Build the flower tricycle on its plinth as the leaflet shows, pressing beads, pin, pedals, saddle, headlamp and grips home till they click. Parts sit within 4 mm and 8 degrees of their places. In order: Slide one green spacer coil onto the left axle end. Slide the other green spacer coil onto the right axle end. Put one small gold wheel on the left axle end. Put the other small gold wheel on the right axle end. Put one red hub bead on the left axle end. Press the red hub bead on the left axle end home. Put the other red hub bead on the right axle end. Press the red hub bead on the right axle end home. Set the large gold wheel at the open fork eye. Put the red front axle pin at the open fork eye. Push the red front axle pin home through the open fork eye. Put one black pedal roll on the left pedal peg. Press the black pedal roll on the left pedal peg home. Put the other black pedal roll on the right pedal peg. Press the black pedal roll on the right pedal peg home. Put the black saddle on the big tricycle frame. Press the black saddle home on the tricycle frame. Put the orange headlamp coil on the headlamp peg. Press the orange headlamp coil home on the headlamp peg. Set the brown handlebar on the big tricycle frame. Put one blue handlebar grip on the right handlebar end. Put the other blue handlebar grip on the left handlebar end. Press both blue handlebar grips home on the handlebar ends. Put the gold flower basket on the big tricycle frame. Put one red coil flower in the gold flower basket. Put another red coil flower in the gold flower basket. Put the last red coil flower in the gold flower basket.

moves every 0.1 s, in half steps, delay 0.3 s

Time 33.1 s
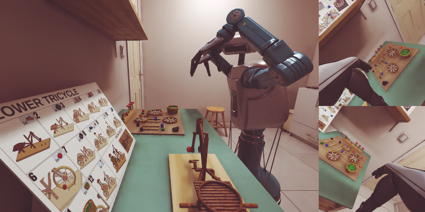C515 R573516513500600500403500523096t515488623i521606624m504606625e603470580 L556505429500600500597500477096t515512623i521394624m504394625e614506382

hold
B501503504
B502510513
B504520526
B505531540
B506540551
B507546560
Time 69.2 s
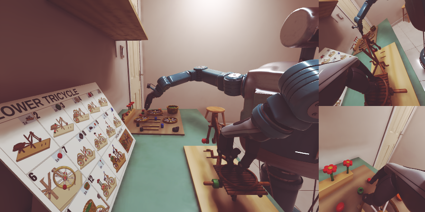C515 R478569496459591488473500596021t515522624i515572626m506544574e570514506 L545559325500600500548500413000t515463625i516443626m506456574e622528302

hold
R493506497 L501514498
R487512494 L501510498i499498501
R479520493 L501508498
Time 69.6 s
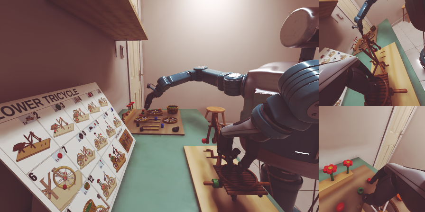C515 R478569496459591488473500596021t515522624i515572626m506544574e570514506 L545560325499600500548501413000t515462624i516443625m506456574e622528302

R475526493 L501506498t500501500
R477530492 Lt501501501
R486528496
R495520498
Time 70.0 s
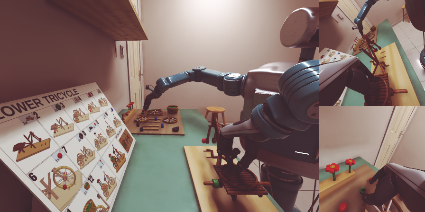C515 R475571495459591488473500596021t515522624i515572626m506544574e568514505 L545559325499600501548501412000t514461624i516443625m506456574e622528302

R498512499
R498506499 Lt500501500i500499500
hold
hold
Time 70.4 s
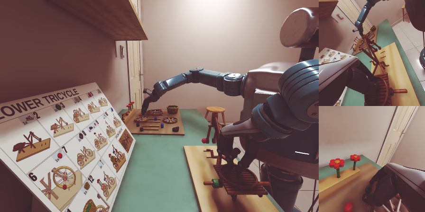C515 R472577494459591488473500596021t515522624i515572626m506544574e564516504 L545559325500600500548501412000t515462624i516443626m506456574e622528302

hold
hold
Li500500501
Ri500500499 Lt500501500
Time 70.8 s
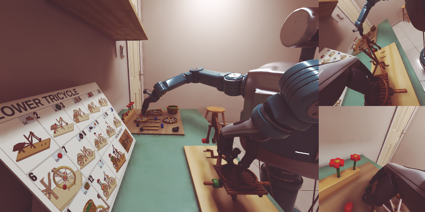C515 R472577494459591488473500596021t515522624i515571626m506544574e564516503 L545559325499600500548501413000t515462624i516443626m506456574e622528302

hold
R498508499
R500510500 Li500500499
Ri500500501
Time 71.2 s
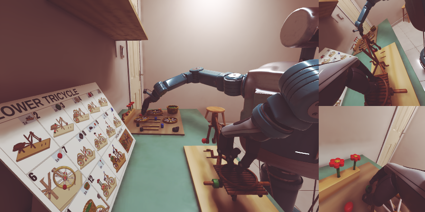C515 R472577494459591488473500596021t515522624i515571625m506544574e564516503 L545559325499600500548501413000t515463624i516443626m506456574e622528302

R498510499t499500501 Lt500499500
Rt499503500i500499500
Rt500509499i501494499m500500498
Rt500509498i501492498m500500497
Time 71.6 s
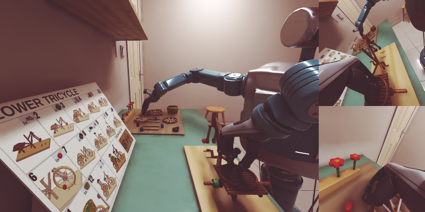C515 R472577494459590488473501596020t516522624i515571625m506544574e564516504 L545559325499600501548501413000t515463624i516443626m506456574e622528302

Rt499506499i500495499m500500497
Rt499498500i499505501m500500502
Rt499497500m500500502 Li500502500
Rt499497500m500500502
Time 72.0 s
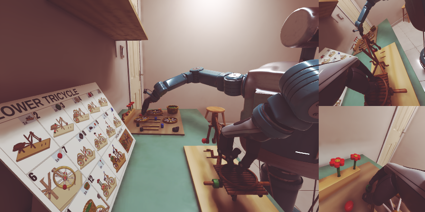C515 R473577494459590487472501596016t516524624i516566624m506544572e564516504 L545559325499600500548501413000t515463624i516443626m506456574e622528302

Ri499504501m500500501
Rt499500501i499501501
Rt499504501i499498501
Ri500497500
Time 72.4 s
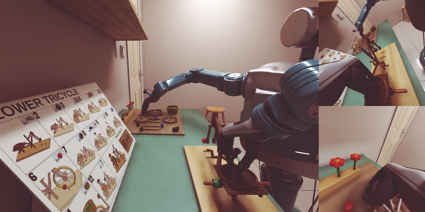C515 R472577494459590488472501596018t516523624i516568625m506544573e564516504 L545559325499600500548501412000t515463624i516443626m506456574e622528302

Rt500505500i500495500 Li500501499
Rt500507500i500494500
Rt499507499i500495500
Ri500494500 Lt500501500
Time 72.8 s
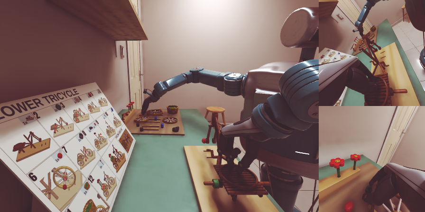C515 R472577494459590488472500596017t515523625i515567626m506543574e564516504 L545559325499600501548501412000t515462624i516444626m506456574e622528302

Rt500509499i501493499
Ri501492499 Li500499501
Rt499506500i501493500
Rt499503499i500495499 Lt501502501i500498501
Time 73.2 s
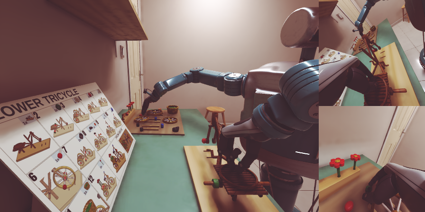C515 R472577494459590488473500596011t516527625i515562626m506543574e564516504 L545559325500600500548500412000t515462624i516445625m506456574e622528302

Rt500508497i501491496m500500498
Rt500514495i502487494m500500497
R499512497t501515496i503486495 Li499497501
Rm500500497 Li499497501
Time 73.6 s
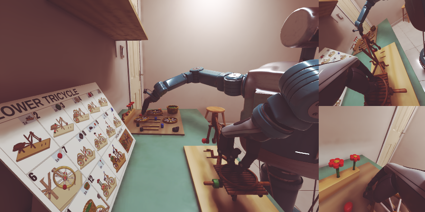C515 R472577494459590488473500596007t516529625i516559627m506544574e564516504 L545559325500600500548500412000t515462624i516445625m506456574e622528302

R498502504m500500497
R498494504t499508498i500496499m500500497 Lt501503501i499496501
R500480500i500495498m500500497
R502466495503498499500t500508498m500500497
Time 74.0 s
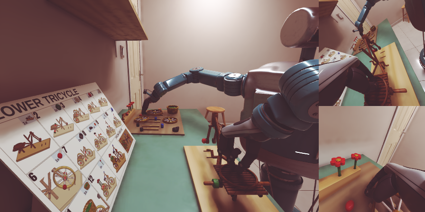C515 R472577494459590488472501596000t517537623i518548622m506544571e564516503 L545559325500600500548500412000t515462624i516445625m506456574e622528302

R504470491503494499500t499500502i499503503m500500506 Lt500502500
R502486492t499501502i499503503 Li499496500
Rt499502501i500501501
Rt500505500 Li499496501
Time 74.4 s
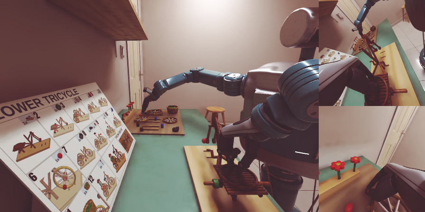C515 R473573494460591489472500596000t516538623i517549623m506544567e564515504 L545559325500600500548500412000t516463625i516444626m506456574e622528302

Rt500505498i501494498
Rt501509496i502489496m500500497 L500500500
Rt501513495i502485495
Ri502486495m500500497 Lt499499500
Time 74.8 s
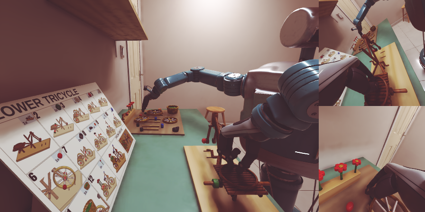C515 R473572493460591488470499595000t515540625i517552626m506544574e565515504 L545559325500600500548500412000t516463624i516443625m506456574e622528302

Rm500500497 Lt500499500
R500500500t502512495i503488495m500500497
Rt501504499i501499500m500500497 Lt500499500i500499500
Rt501502499i500502500m500500498
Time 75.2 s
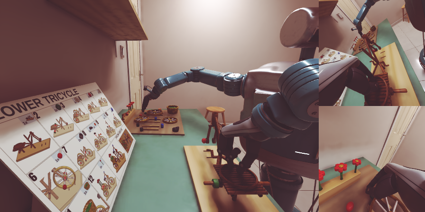C515 R473572493460591488470499595000t515540624i517550625m506544571e565515504 L545559325500600500548500413000t515464625i516442626m506456574e622528302

Rt500503499m500500501
Rt500504498i500498499
Rm500500501 Li499500500
hold
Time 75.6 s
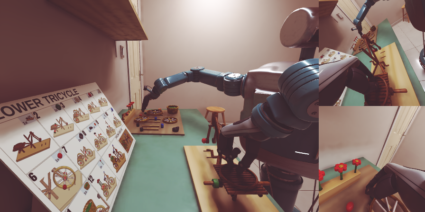C515 R473572493460591488470499595000t515539624i518550625m506544568e565515504 L545559325500600500548500413000t515463624i516442626m506456574e622528302

Ri500497499
Li500501500
hold
Rm500500499
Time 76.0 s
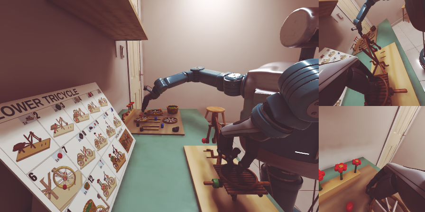C515 R473572493460591488470499595000t515540623i518551625m506544569e565515504 L545559325500600500548500413000t515463625i516443626m506456574e622528302

hold
hold
hold
hold
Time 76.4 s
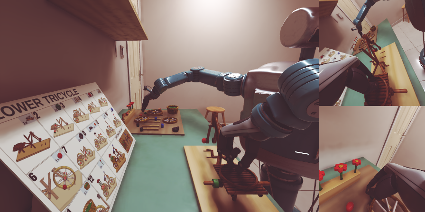C515 R473572493460591488470499595000t515540623i517551625m506544569e565515504 L545559325500600500548500413000t515463625i516443626m506456574e622528302

hold
hold
hold
Li500501499
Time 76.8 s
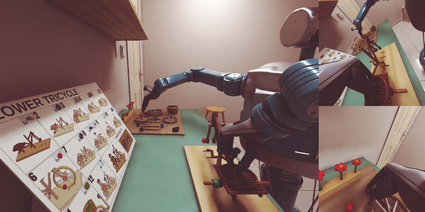C515 R473572493460591488470499595000t515540623i517551625m506544568e565515504 L545559325500600500548500413000t515463625i516443626m506456574e622528302

hold
hold
hold
Li500499501
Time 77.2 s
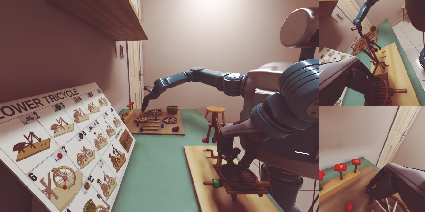C515 R473572493460591488470499595000t515540623i517551625m506544568e565515504 L545559325500600500548500413000t515463625i516443626m506456574e622528302

hold
hold
hold
hold
